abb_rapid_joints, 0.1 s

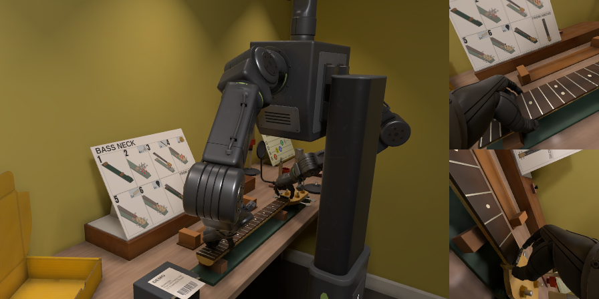R joints -54 31 -7 125 -38 -43 42, 217 -316 21, 9 -42 -90, 99 11 5, 26, tips 11 13 104, 12 66 106, 6 38 53, -9 36 48, -18 35 43. L joints -27 52 -52 121 -42 -37 109, 197 127 5, 2 -44 -90, -100 -5 0, 34, tips 13 -8 105, 12 -71 106, 5 -38 53, -8 -36 47, -18 -35 43. Torso joints 903. Base. Camera -350 892 525, 56 -79 -24, -81 -59 3
T_ROB_R: MoveAbsJ [-54.3,31.4,-7.4,124.9,-38.5,-43.1,42.4], vmax, fine, tool0;
T_ROB_R: g_MoveTo 25.8;
T_ROB_R: Set_thumb [10.9,13.3,104.1];
T_ROB_R: Set_index [11.9,65.7,105.6];
T_ROB_R: Set_middle [5.6,37.7,53.0];
T_ROB_R: Set_ring [-8.5,35.7,47.6];
T_ROB_R: Set_little [-18.3,34.7,43.0];
T_ROB_L: MoveAbsJ [-26.9,52.0,-52.3,120.9,-41.5,-36.5,108.5], vmax, fine, tool0;
T_ROB_L: g_MoveTo 34.1;
T_ROB_L: Set_thumb [12.5,-7.7,104.6];
T_ROB_L: Set_index [12.5,-70.7,105.5];
T_ROB_L: Set_middle [5.5,-37.9,52.6];
T_ROB_L: Set_ring [-8.2,-35.7,47.3];
T_ROB_L: Set_little [-18.4,-34.8,42.8];
Set_torso [902.8];
Set_base [0.0,0.0,0.0];

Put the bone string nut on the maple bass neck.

T_ROB_R: MoveAbsJ [-55.3,32.3,-6.9,127.0,-37.3,-44.1,41.9], vmax, fine, tool0;
T_ROB_R: g_MoveTo 24.8;
T_ROB_R: Set_thumb [12.5,14.8,104.6];
T_ROB_R: Set_index [13.0,63.9,105.6];
T_ROB_R: Set_middle [5.6,37.3,60.2];
T_ROB_R: Set_ring [-8.5,33.8,54.0];
T_ROB_R: Set_little [-18.2,32.6,48.5];
T_ROB_L: MoveAbsJ [-26.9,52.1,-52.3,121.1,-41.4,-36.6,108.5], vmax, fine, tool0;
T_ROB_L: g_MoveTo 19.4;
T_ROB_L: Set_thumb [13.9,-21.8,103.5];
T_ROB_L: Set_index [14.1,-55.7,104.3];
T_ROB_L: Set_middle [5.5,-38.0,52.5];
T_ROB_L: Set_ring [-8.2,-35.8,47.3];
T_ROB_L: Set_little [-18.2,-34.9,42.7];
Set_base [0.0,-0.1,0.0];
